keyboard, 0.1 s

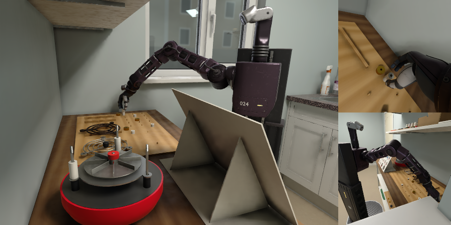R -273 317 1305, -8 99 -8, -67 0 74, 33, tips 13 16 105, 20 62 106, 5 61 105, -8 34 55, -18 33 50. Base. Camera 375, 1 25 97, 100 -2 0

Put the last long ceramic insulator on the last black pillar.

> f4 x10 thumb 0 1 0 index 0 -1 0 middle 0 -1 0
